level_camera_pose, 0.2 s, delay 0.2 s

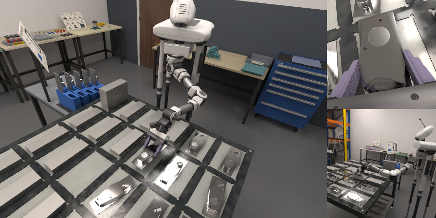R -24 760 668, -43 71 -56, -79 1 61, 68. Base. Camera 820, 4 58 81, 100 -6 0
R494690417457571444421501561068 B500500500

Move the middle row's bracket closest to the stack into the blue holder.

R484686426457571444432515572058
